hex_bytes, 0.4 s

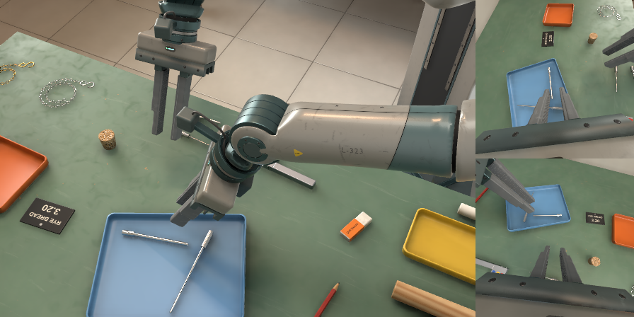R -151 713 640, -19 87 -46, -93 0 37, 26. L -113 726 475, -50 86 11, 21 0 98, 26. Camera 818, -3 78 62, 100 3 0

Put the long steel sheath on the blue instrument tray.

7FD8007FB800800800CB68038CB610800800800CC9
